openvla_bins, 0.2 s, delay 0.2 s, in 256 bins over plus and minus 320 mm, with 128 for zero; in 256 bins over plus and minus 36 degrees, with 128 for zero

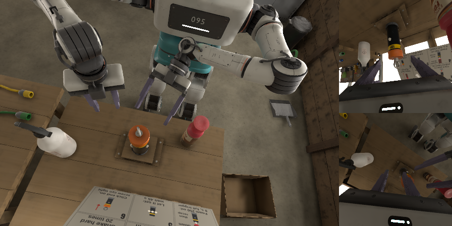R -196 -23 561, -13 40 91, 96 -17 21, 50. L -62 1 648, -50 86 13, 85 51 -11, 110. Base. Camera 845, 13 -40 -91

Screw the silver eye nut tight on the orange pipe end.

done
